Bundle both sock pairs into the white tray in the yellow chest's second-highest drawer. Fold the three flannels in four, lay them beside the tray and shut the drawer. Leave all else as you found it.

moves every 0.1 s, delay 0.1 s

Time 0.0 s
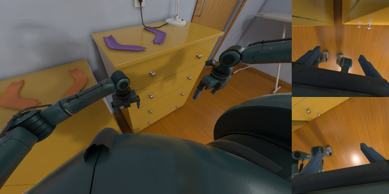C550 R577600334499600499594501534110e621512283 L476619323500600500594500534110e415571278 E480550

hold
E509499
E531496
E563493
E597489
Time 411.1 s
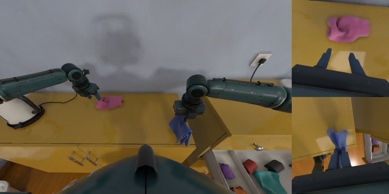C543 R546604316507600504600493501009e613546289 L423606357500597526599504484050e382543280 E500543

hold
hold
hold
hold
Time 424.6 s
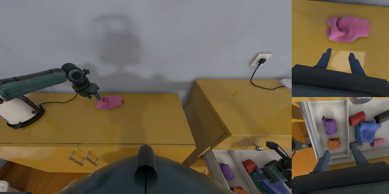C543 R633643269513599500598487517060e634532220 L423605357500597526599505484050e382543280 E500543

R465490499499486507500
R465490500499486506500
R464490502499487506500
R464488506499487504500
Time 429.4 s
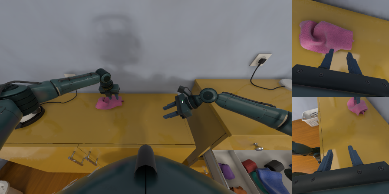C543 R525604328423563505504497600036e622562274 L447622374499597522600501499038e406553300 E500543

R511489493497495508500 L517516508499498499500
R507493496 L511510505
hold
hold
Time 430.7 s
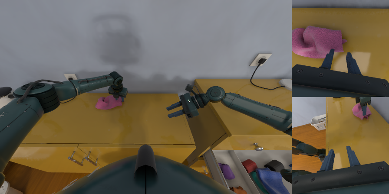C543 R528601326418558500500500600035e623562271 L454626375487597522596518480035e416554304 E500543

L505498498500514512500
L504499498500514512500
L505499498499513511500
L504498499499513511497
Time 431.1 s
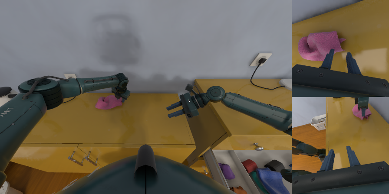C543 R528600326418558500500499600035e623562271 L456625374476593526586533461035e420551306 E500543

L505498499500514512500
L505499499500514512500
L505498499500514512500
L505498498500514512500
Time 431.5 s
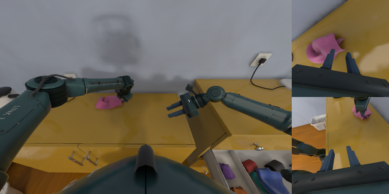C543 R528601326418558500500499600035e623562271 L458625374466589531569546445032e424550308 E500543

L505498498500513511500
L505498499500513511497
L505499500499514512497
L504500500499514512500e511495503
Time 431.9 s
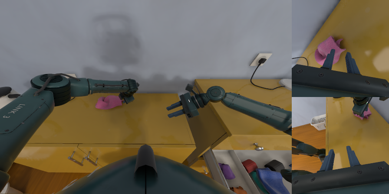C543 R528601326418558500500500600035e623562271 L460624373457581540545557431029e429549309 E500543

L503502500496512512500
L501504499493509512500
L500505499491508512500
L499506500491509513500
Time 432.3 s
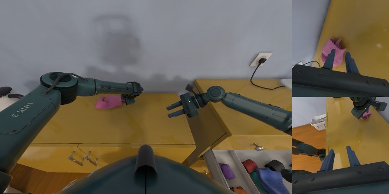C543 R528600326418558500500500600035e623562271 L461625373450577540523557421029e435549310 E500543

L499507500491509513500
L500507500491508513500
L500506501492508513500
L500506501492509513500
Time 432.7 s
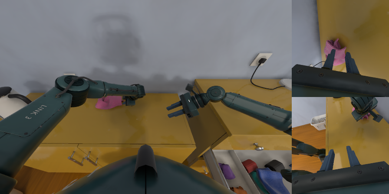C543 R528600326418558500500500600035e623562271 L461627373441572538505549413029e441551310 E500543

L499506500491509513500
L499505501491509513500
L500506501491508513500
L500506501491508513500
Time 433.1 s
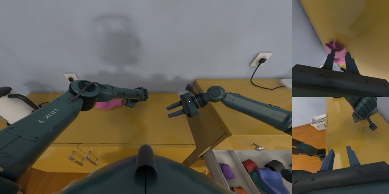C543 R528600326418558500500499600035e623562271 L460630374433565537484536408029e449555309 E500543

L500506501492509513500
L500505501492509513500e511517492
L500505501491509513500e512520492
L499506501491508513500e514519490
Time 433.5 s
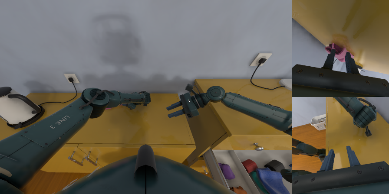C543 R528601326418558500500499600035e623562271 L460632374426556538467519408029e456562307 E500543

L500506502492509513500e514518490
L500506501492508512500e513517489
L500504500495505508500
hold
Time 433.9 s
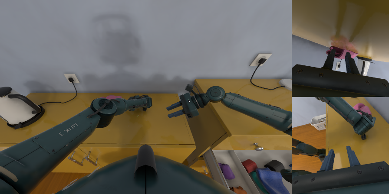C543 R528601326418558500500500600035e623562271 L460635375422547540455501411029e462570303 E500543

hold
hold
L495501501500500499500
L491504502500500499497
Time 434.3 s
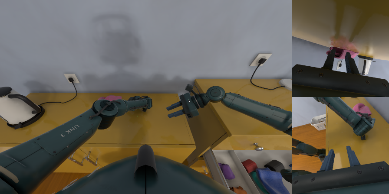C543 R528601326418558500500500600035e623562271 L460635375421546541454500411029e463571302 E500543

L489505502
L491504501
L491502500
L492502500
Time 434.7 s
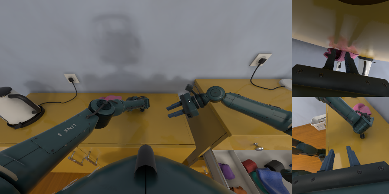C543 R528601326418558500500500600035e623562271 L456637375422547541454501411026e459571303 E500543

L492501500
L493500499
L493500498
L493500498
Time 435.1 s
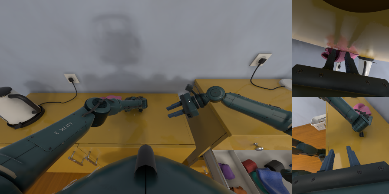C543 R528601326418558500500500600035e623562271 L453637375422547541454501411026e455570304 E500543

L494500498
L494500498
hold
hold
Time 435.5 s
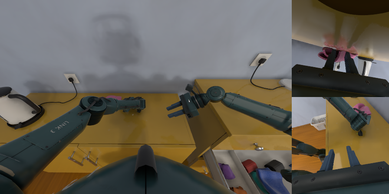C543 R528601326418558500500500600035e623562271 L450637374422547541454501411026e452569305 E500543

hold
L500500500499500500491
hold
L499500500
hold
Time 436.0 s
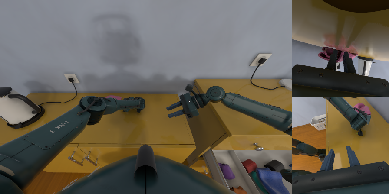C543 R528601326418558500500500600035e623562271 L450637374422547540454500411017e451569305 E500543

L500500500500500500491
L500500500
hold
L499501500500500500503
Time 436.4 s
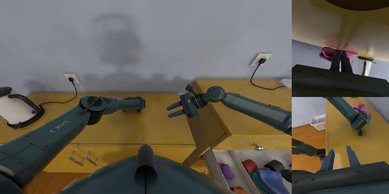C543 R528601326418558500500500600035e623562271 L450637374422547541454500411006e451569305 E500543

L499501500500500500495
hold
hold
hold
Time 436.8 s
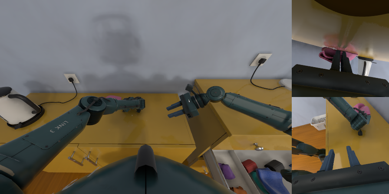C543 R528601326418558500500500600035e623562271 L450637374422547540454500411003e451569305 E500543

hold
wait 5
L501488499503499495500
L502475498505497490500
L502468497506495488500
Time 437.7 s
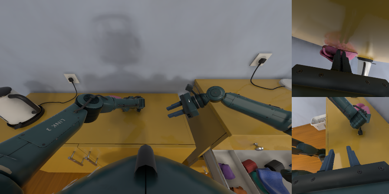C543 R528601326418558500500500600035e623562271 L450634374424550541455505411003e449567306 E500543

L502469496506495487500
L502470496506496488500
L502472496506495488500e476476502
L502474495508493488500
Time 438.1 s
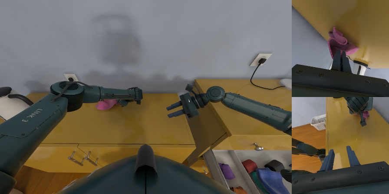C543 R528601326418558500500500600035e623562271 L451620372432561541464522409003e433553309 E500543

L501475494509492488500
L501477493509491488500
L500478493509491489500
L500478493510491489500
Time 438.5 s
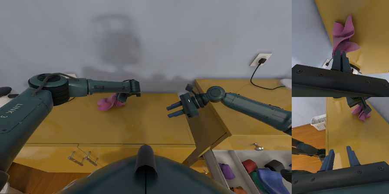C543 R528601326418558500500500600035e623562271 L451609369438566542481539410003e425547308 E500543

L501478493510491488500
L501478493509491488500
L501479493509491488500
L501479493509491488500
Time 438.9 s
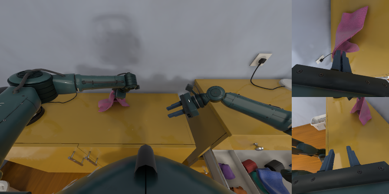C543 R528601326418558500500500600035e623562271 L452601366444570544497551414003e419545307 E500543

L500478493509491489500
L500478493509491489500e487492495
L501478493510490488500e487490495
L501478493510490488500e488492495
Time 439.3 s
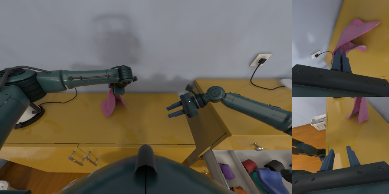C543 R528601326418558500500500600035e623562271 L452592363450573547518561423003e413542304 E500543

L501478493509491489500e488496495
L500477493509491489500e488496494
L500478493509491488500
R500499499 L501478493509491488500
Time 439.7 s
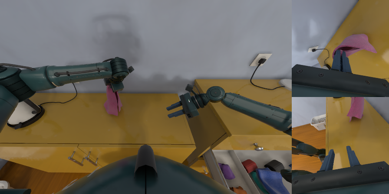C543 R528601326418558500500499600035e623562271 L452583360456574551539567436003e407540302 E500543

R500498499500500501500 L501479493509491488500
R500496500500500502500 L502480493509491488500
R499494500500499503500 L502481493508491487500
R499492500500499504500 L503481493508491487500
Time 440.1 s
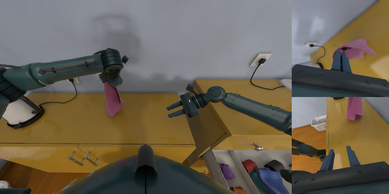C543 R528600326417556500499500600035e624562271 L453574357463574556558565451003e403538299 E500543

R498491500500500504500 L503481492508491487500
R499491500500500504500 L503481492508491487500
R499491500500500504500 L503482492508491487500
R499491500500500504500 L503482493508491487500e494497496
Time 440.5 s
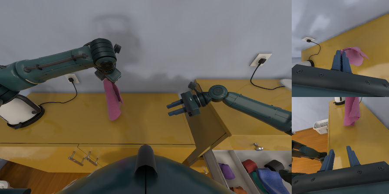C543 R527596326414551499499500600035e624562270 L454565354470574560576557467003e400538297 E500543

R498491500500500504500 L503482493508491486500e494492495
R498491500500500504500 L503481492508491486500e493488494
R499491500500500504500 L502481492508491486500e494489494
R499490500500500505500 L503480492508491486500
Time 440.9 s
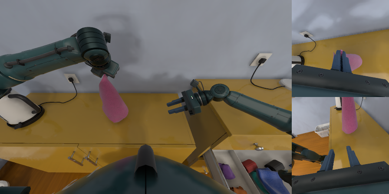C543 R527592326411546499499500600035e624563269 L455557350476572565589543484003e397535295 E500543

R499491499500500504500 L503481492507491487500
R499491500500500504500 L502481493507491487500e496492496
R498490500500500504500 L502481493508491486500e495487494
R498491500500500504500 L502481492508491486500e496490495
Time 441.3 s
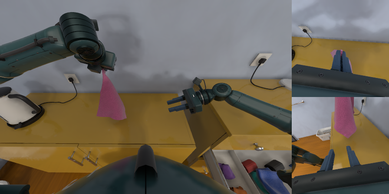C543 R526588326409541499499500600035e624563269 L456549347481569570597526501003e395532293 E500543

R498491499500499504500 L502481492508491487500e498494497
R499491500500500504500 L502481493508491487500e498491496
R499491500500500504500e501498499 L503482493507491487500e497487495
R500494500 L502488495504495492500e497490496
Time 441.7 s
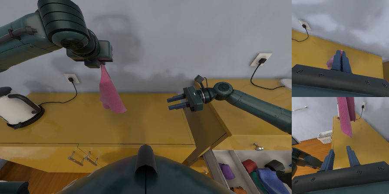C543 R525584326406535499499500600035e624563268 L457541344485563576599505516003e394528291 E500543

L501496498502498497500
hold
R500500500
hold
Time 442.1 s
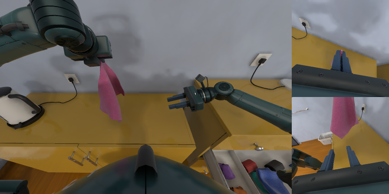C543 R525583326406534499499500600035e625563268 L458539343485562577598500519003e393526290 E500543

hold
hold
hold
hold
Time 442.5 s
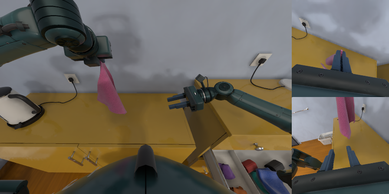C543 R525583326406534499499500600035e625563268 L458539343485562577598500519003e394526290 E500543

hold
hold
hold
hold
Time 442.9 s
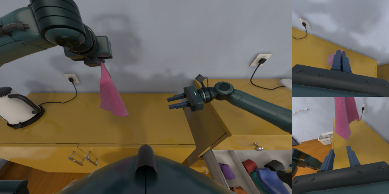C543 R525583326406534499499500600035e625563268 L458539343485562577598500519003e394526291 E500543

hold
hold
hold
hold
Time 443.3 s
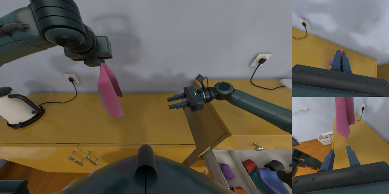C543 R525583326406534499499500600035e625563268 L458539343485562577598500519003e394526291 E500543

hold
hold
hold
hold
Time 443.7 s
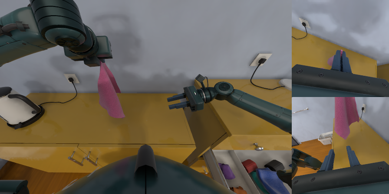C543 R525583326406534499499500600035e625563268 L458539343485562577598500519003e394526291 E500543

hold
hold
hold
hold
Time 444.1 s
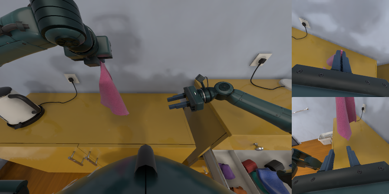C543 R525583326406534499499500600035e625563268 L458539343485562577598500519003e394526291 E500543

hold
hold
hold
hold
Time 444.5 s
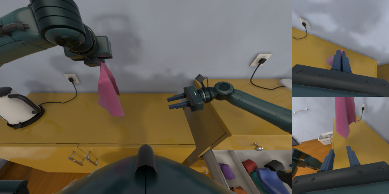C543 R525583326406534499499500600035e625563268 L458539343485562577598500519003e394526291 E500543

hold
hold
hold
hold
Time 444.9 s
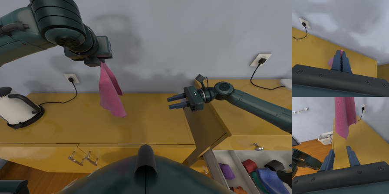C543 R525583326406534499499500600035e625563268 L458539343485562577598500519003e394526291 E500543

hold
hold
hold
hold
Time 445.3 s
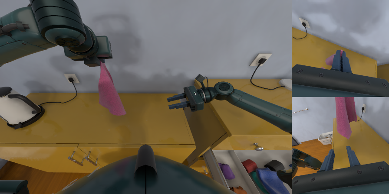C543 R525583326406534499499500600035e625563268 L458539343485562577598500519003e394526291 E500543

hold
hold
hold
hold
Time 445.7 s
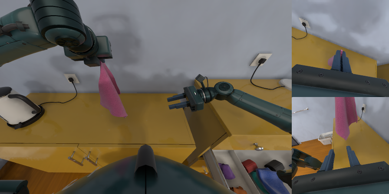C543 R525583326406534499499500600035e625563268 L458539343485562577598500519003e394526291 E500543

hold
hold
hold
hold
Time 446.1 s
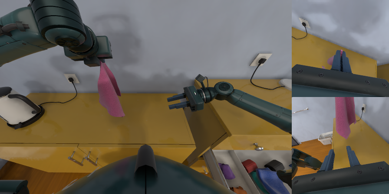C543 R525583326406534499499500600035e625563268 L458539343485562577598500519003e394526291 E500543

hold
hold
hold
hold
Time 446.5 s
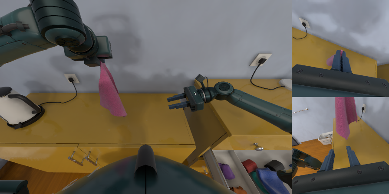C543 R525583326406534499499500600035e625563268 L458539343485562577598500519003e394526291 E500543

hold
hold
hold
hold
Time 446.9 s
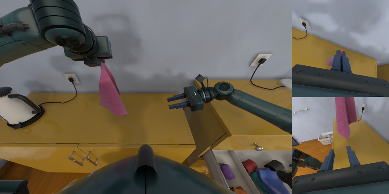C543 R525583326406534499499500600035e625563268 L458539343485562577598500519003e394526291 E500543

hold
hold
hold
hold
